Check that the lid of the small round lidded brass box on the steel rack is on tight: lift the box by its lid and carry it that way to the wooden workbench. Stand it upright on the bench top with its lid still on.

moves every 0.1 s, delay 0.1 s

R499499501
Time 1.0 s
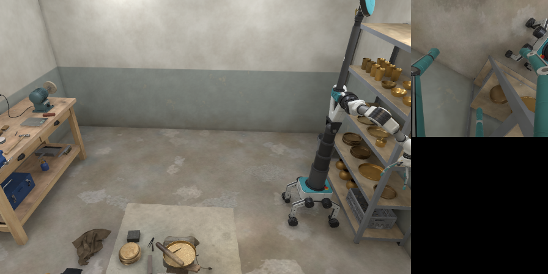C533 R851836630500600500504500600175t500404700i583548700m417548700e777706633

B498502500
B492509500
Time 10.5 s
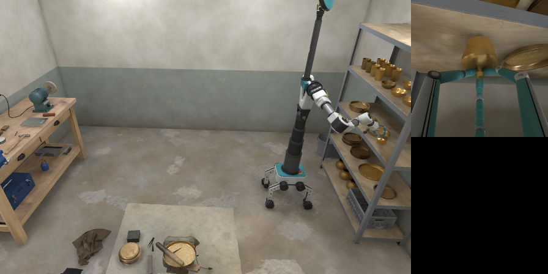C533 R882816749577563511519461590013t500486699i512507699m492505698e751756692

hold
hold
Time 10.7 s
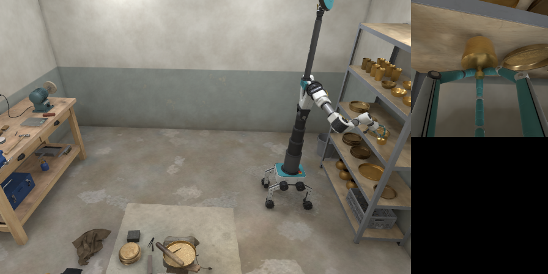C533 R882816750577563511519461590013t500486699i512507699m492505698e751756693

hold
B499500499
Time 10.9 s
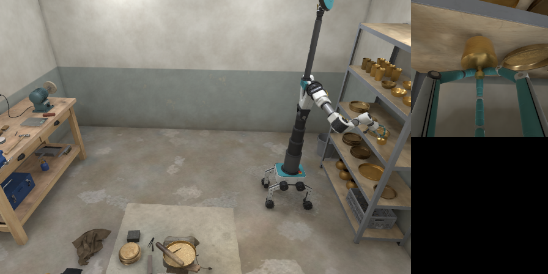C533 R882816750577563511519461590013t500486699i513507699m492505698e751756693

Rt501512496m508497497 B496500496
B490498491
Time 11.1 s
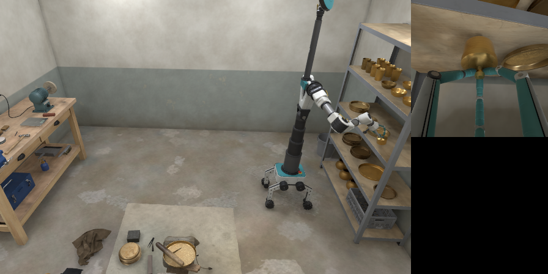C533 R882816749577563511519461590013t500486699i513507699m492505698e751756693

B484497486
Rt501512497i485486493m507497498 B478496480
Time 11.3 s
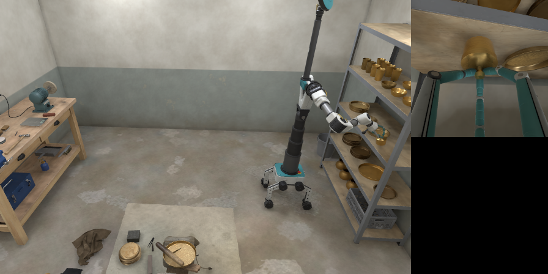C533 R880816748577563510520461590013t500486699i513507699m492506698e748756692

B472495475
B466494470
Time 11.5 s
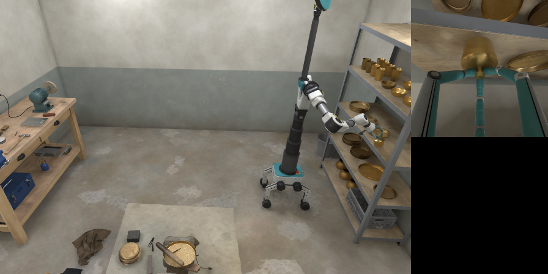C533 R872816743577563508522461589013t500486699i513507699m492506698e739756691

B461493465
B456492460
